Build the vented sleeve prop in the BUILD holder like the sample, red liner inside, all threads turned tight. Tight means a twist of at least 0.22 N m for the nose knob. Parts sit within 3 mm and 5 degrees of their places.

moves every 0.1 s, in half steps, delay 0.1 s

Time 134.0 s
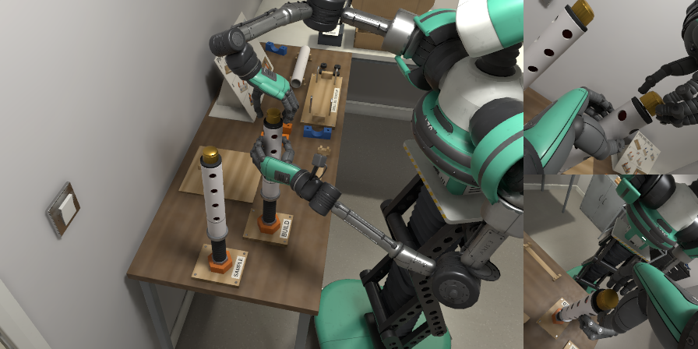C544 R511662477500600499600500502046t515516624i521577625m504577625r488577622l473579609e543619533 L510685476490500599599500510042t515485624i521428626m504428626r488428622l473431609e609703387

hold
hold
R504502498t500503500i500498500m500498500r500497500l500497500
R506502500503500501500t500505500i500496500m500495500r500495500l500495500
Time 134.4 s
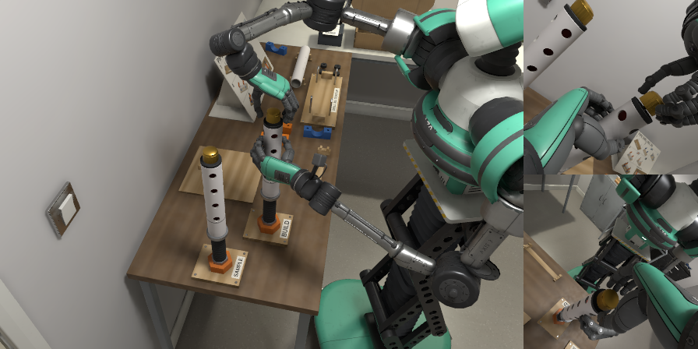C544 R511662478500600499600500501046t515516624i521577625m504577625r488577622l473579609e543619533 L510685476490500599599501510042t515485624i521428626m504428626r488428622l473431609e609703387

R504502500t500505500r500495500l500495500
Rt500505500i500496500m500495500r500495500l500495500
Rt500504500i500496500m500495500r500495500l500495500
Rt500504500m500495500r500495500l500495500
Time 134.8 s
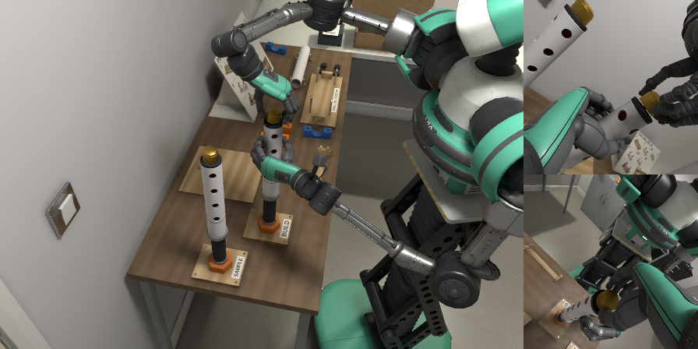C544 R512663478500600501600500501036t515521624i521573625m504572625r488572622l473573609e543619533 L510685476490500599599501510042t515485624i521429626m504428626r488428622l473431609e609703387

Rt500499500i500496500m500495500r500495500l500495500
Rm499500500r500494500l500495500
Ri500496501r500494500l500495500
R500500500500504500500t500503500i500501501m500499500r500498500l500498500
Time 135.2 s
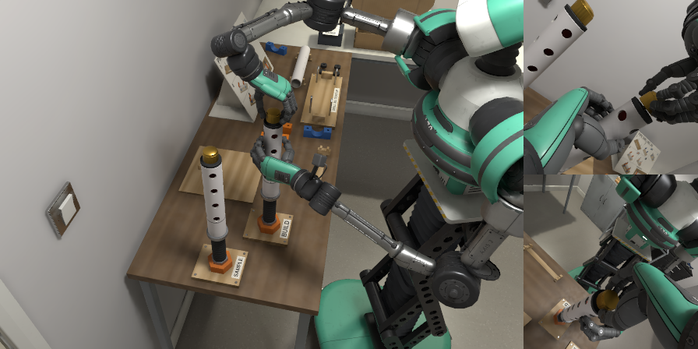C544 R512663478500600501600500501032t515521625i521568625m504568625r488565622l472567609e543619533 L510685476490500599599500510042t515485624i521429626m504428626r488428622l473431609e609703387

R500500500500524500500t501511498i499498499m500497499
R500500500500550500500t501514497i499495498m500496499e511500530
R503500501498582501500t501511498
R503500503498608501500t501511498i500493499m501495499e539498583
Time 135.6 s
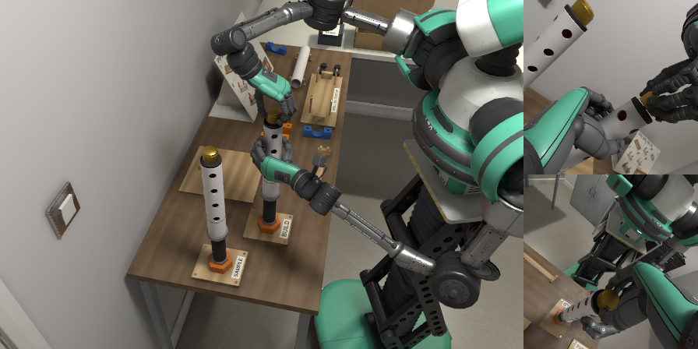C544 R512663477500600501599500485030t515524624i521569625m504568625r488563622l472565609e544620536 L510685476490500599599500510042t515485624i521429626m504428626r488428622l473431609e609703387

R503500503498622501500t502513497i500492498
R503498501498624501500t503516496i500492498m501494498e564494595
R502498499498624501500t503518495i499491497 Lt502467492m501509497r499505499l500503499
R501500497499624503500t503520495i499490497m500493498
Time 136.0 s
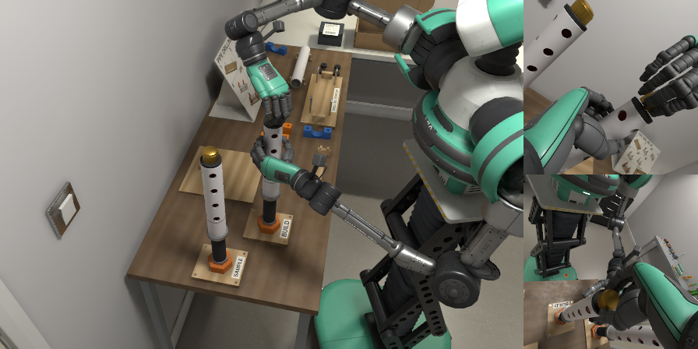C544 R512663478500600501559501419029t514524624i522568625m504568625r488563622l472565609e553619553 L510685476490500599599500510042t515485624i521429626m504428626r488428622l473431609e609703387

R501498497499622503500e569496566
R501498497497616503500
R499498498497610503500
R499498498499604503500e531478517
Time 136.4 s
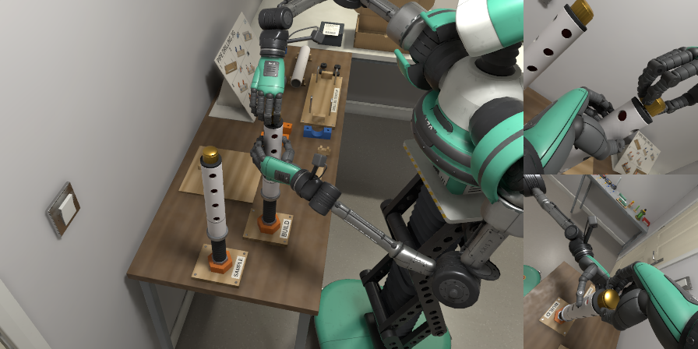C544 R512663477501600502478502402028t514525624i521568625m504568625r488563622l472565609e566618566 L510685476490500599599501510042t515486624i521429626m504428625r487428622l472431609e609703387

R498498496498600501500
R498498496499600503500
R498496496499604503500e481458471
R499496498501612502500
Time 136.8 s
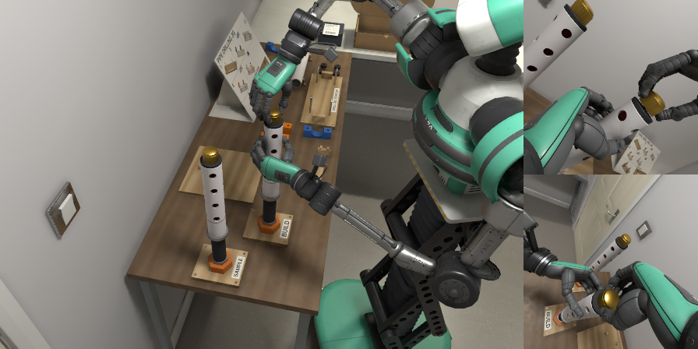C544 R512663477501600500420501440028t514525624i521568625m504568626r488563622l472565609e570614568 L510685476490500599599501510042t515486624i521429626m504428625r487428622l472431609e609703387

R497496499501620502500
R495498498501624502500t504519495i499489497m500492497e443436405
R495498498501624502500
R496496500503624501500e448456387
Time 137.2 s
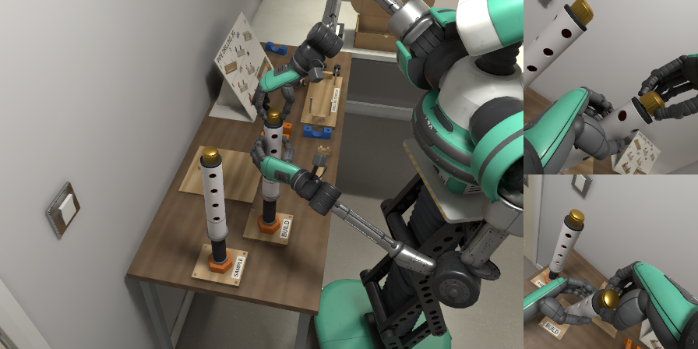C544 R512664477501600499401501517028t514525624i521568625m504568625r488563622l472565609e561603555 L510685476489500599599501511042t515486624i521429626m504428625r487428622l472431609e609703387

R498496501502626499500
R499498503502626499500e464476394
R499498503502620499500e483462397
R501496502503580501500e499464426
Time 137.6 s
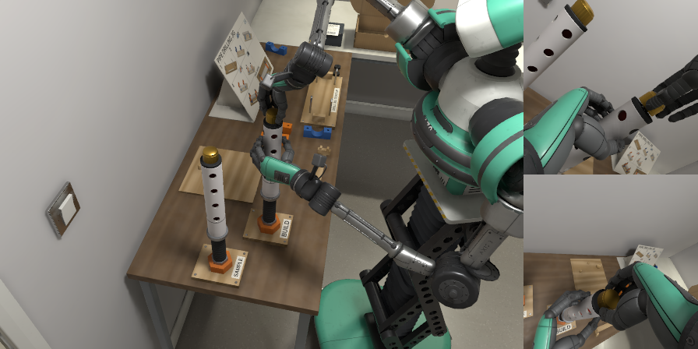C544 R511664477501600499449501586028t515525624i521568625m503568625r488563622l472565609e552597534 L510685476490500599599501510042t515485624i521429626m504428625r487428622l472431609e609703387

R500496500503536501500
hold
hold
hold
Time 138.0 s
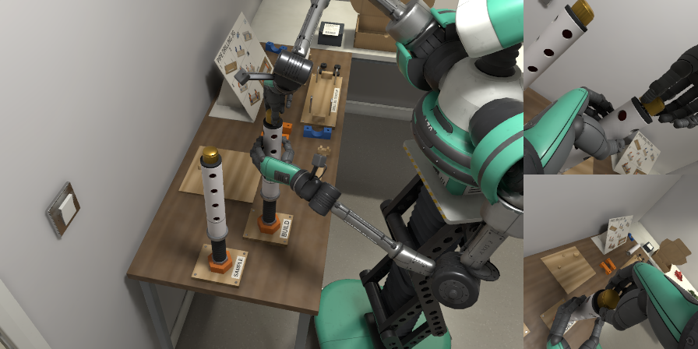C544 R511663477500600500483500599028t514525624i521568625m503568625r488563622l472565609e552593525 L510685476490500599599501510042t515485624i521429626m504428625r487428622l472431609e609703387

hold
hold
R502496499500498500500t502511498i500494499m501496499
R500496500500496500500t500501500i500499500m500499500
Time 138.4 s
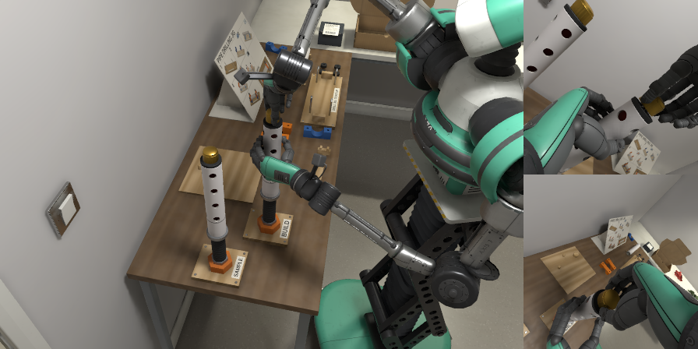C544 R511663478500600500483500599028t514525624i521568625m503568625r488563622l472565609e552593525 L510685476490500599599501510042t515485624i521429626m504428625r487428622l472431609e609703387

R501494502500496500500t500499500i500501500m500501500r500501500l500501500
R501494502500492500500t500499500i500502500m500502500r500502500l500502500
R502496499500476500500t500499500i500502500m500502500r500503500l500503500
R502498499500454500500t500498500i500503500m500502500r500503500l500503500
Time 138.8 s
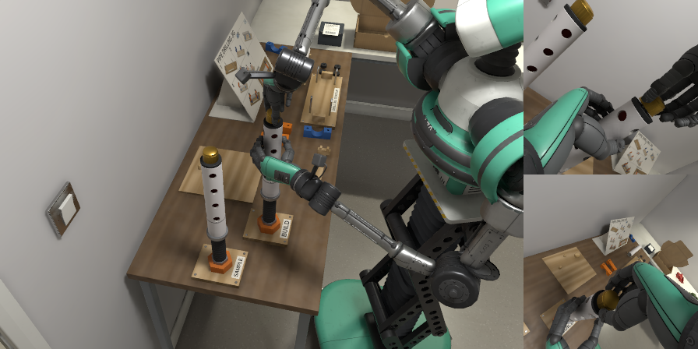C544 R511663478500600500480500598032t514522624i521569625m503569626r488564622l472566609e552592526 L510685476490500599599501510042t515486624i521429626m504428625r487428622l472431609e609703387

R502500499500422500500t500494500i500506500m500507500r500510500l500511500e521492550
R502498499502394499500r500512500l500512500
R504498498502378499500i500504500
R504500498500376500500t501499500m501501500e546530609
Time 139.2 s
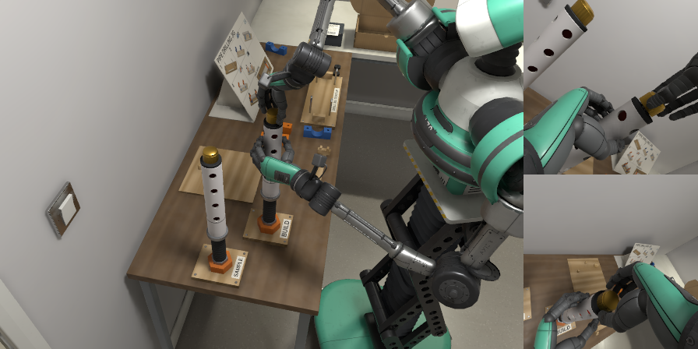C544 R511663477500600500436500576043t514518624i521575625m503576626r488573622l472576609e556591535 L510685476490500599599501510042t515486624i521429626m504428625r487428622l472431609e609703387

R504500500500376500500r500501500
R504500500500378500500e554558608
R503500501500384500500
R501500502500388500500
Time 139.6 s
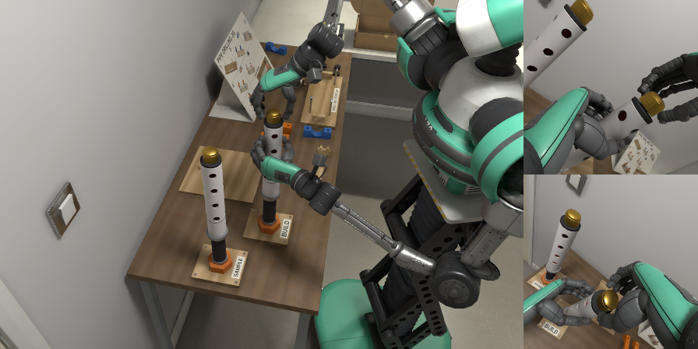C544 R512663477501600501400501500045t515517624i521577625m504577626r488578622l472579609e565600557 L510685476490500599599501510042t515486624i521429626m504428625r487428622l472431609e609703387

R501502502499394498500 Li499517495r501506498
R501500502497398499500
R501500502499402498500
R500500500499402498500
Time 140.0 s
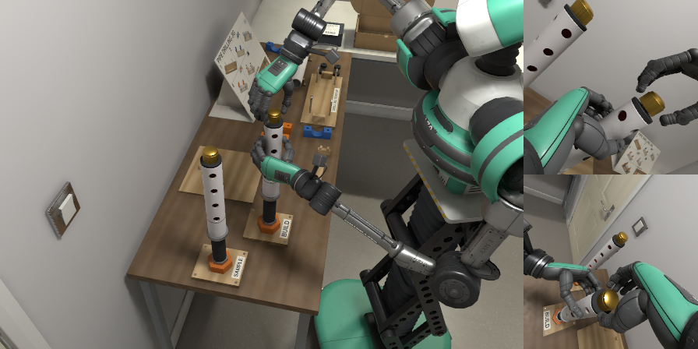C544 R512663477500600501427501431045t515517624i521577625m504577626r488578622l472579609e571612568 L510685476490500599599501510042t515486624i520429625m504428625r488428621l472431609e609703387

R500500500499400498500
R500502500499394498500 Lr500504499
R499500503499384498500e440508451
R500500500499378498500
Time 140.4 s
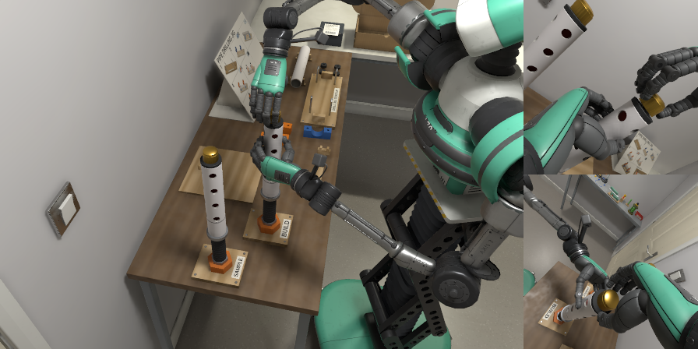C544 R512663478500600501489501401045t515517624i521577625m504577626r488578622l472579609e566617565 L510685476490500599599501510042t515486624i520429625m504428625r488428621l472431609e609703387

R499500498499376498500e427502420
R499502498502374499500
R500500500502374499500e437496403
R500500500502374499500
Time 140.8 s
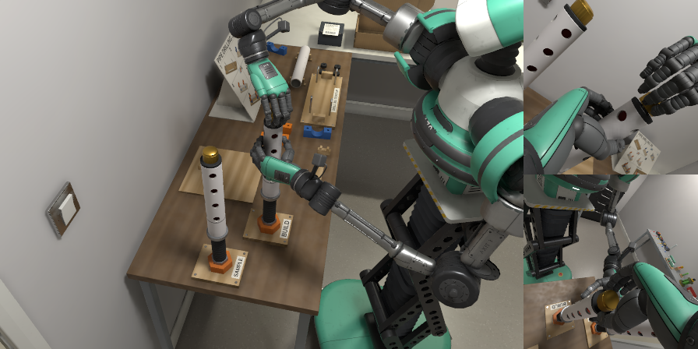C544 R512663478500600500568500427045t515517624i521577625m504577626r488578622l472579609e552617551 L510685476490500599599501510042t515486624i520429625m504428625r488428621l472431609e609703387

R500498500502378499500e459492407
R499498498504410498500
R500498500504456500500
hold
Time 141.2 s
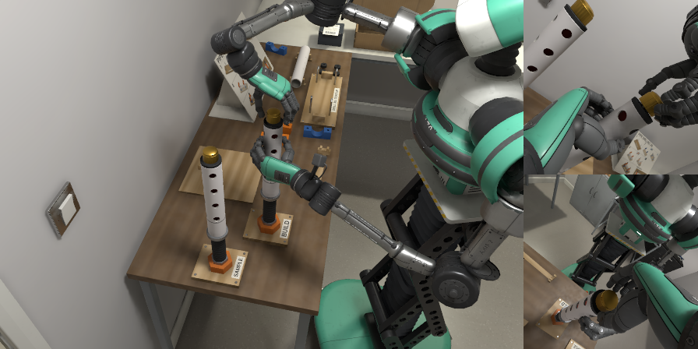C544 R512663477501600499600499497045t515517624i521577625m504577626r488578622l472579609e544617534 L510685476490500599599501510042t515486624i520429625m504428625r488428621l472431609e609703387

hold
hold
hold
hold
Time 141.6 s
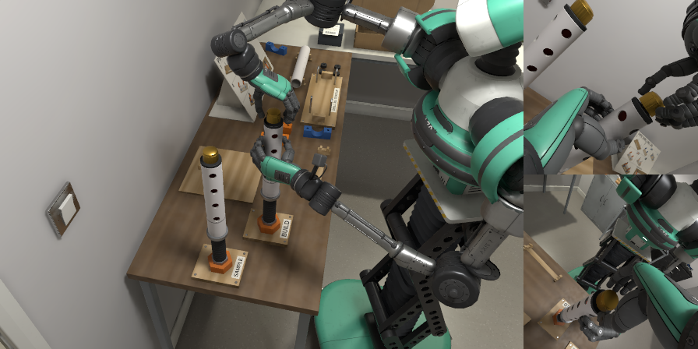C544 R512663478500600500600500502045t515517624i521577625m504577626r488578622l472579609e543617532 L510685476490500599599501510042t515486624i520429625m504428625r488428621l472431609e609703387

Rt500504500i500496500m500495500r500496500l500496500
R501500502500502500500t500505500i500495500m500494500r500495500l500495500
Rt500505500i500495500m500494500r500494500l500495500
Rt500505500i500495500m500494500r500494500l500495500
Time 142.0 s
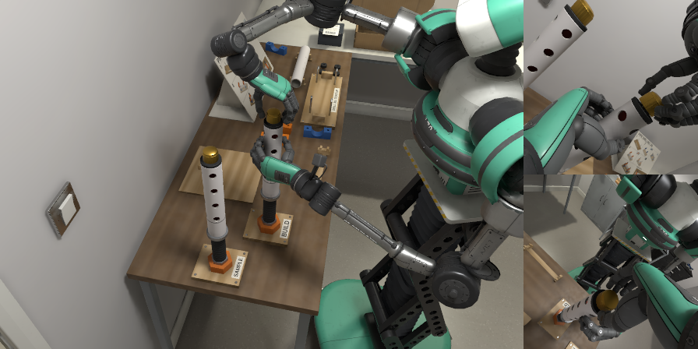C544 R512663478500600500600500502039t515519625i521574625m504573626r488575622l472576609e543617533 L510685476490500599599501510042t515486624i520429625m504428625r488428621l472431609e609703387

R500498500t500504500i500495500m500494500r500494500l500495500
Rt500505500i500495500m500494500r500494500l500495500
Rt500501500i500499500m500498499r500494500l500494500
Rt500509498i500496499m500497498r500495500l500494500
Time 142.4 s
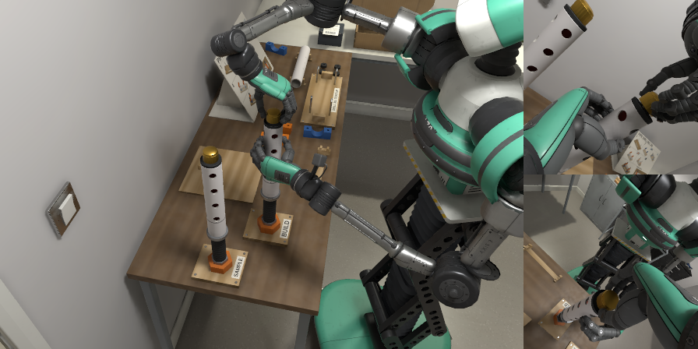C544 R512663478500600500600500501031t515522625i521569626m504568626r488567622l472570609e543617533 L510685476490500599599501510042t515486624i520429625m504428625r488428621l472431609e609703387

Rt501517496i499492498m500495498
R500500500500504500500t502523493i499489497m500493497
R502500499500524500500t502521494
R502500499498548501500t501515497i500491498m500493498r500499500l500499500
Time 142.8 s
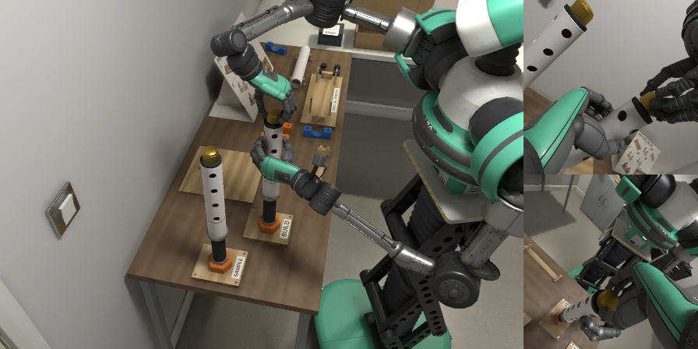C544 R512663478500600500600500500028t515525624i521568625m504568626r488562622l472564609e543617533 L510685476490500599599501510042t515486624i520429625m504428625r488428621l472431609e609703387

R503500501498582501500e526502563
R502500504498608501500t501516496i499490498m501492498
R502500504498622501500e553498595
R503500501498624501500t502519495i499490497
